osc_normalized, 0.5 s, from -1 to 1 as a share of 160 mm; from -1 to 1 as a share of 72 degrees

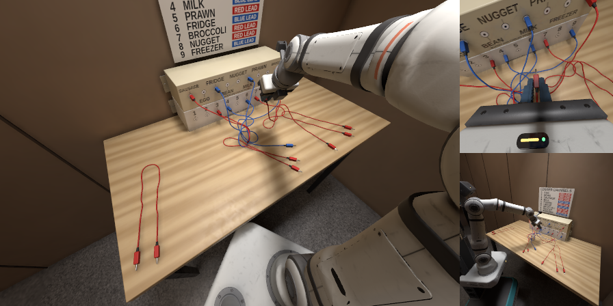R 518 287 170, 43 38 -82, 65 -76 -1, 11. Base. Head 26 52. Camera -9 183 491, 56 27 -78, 43 -90 0

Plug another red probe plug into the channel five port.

[0.202, 0.503, -0.472, 0.001, -0.003, 0.188, 1.00, 0.000, 0.000, 0.000, 0.000, 0.000]
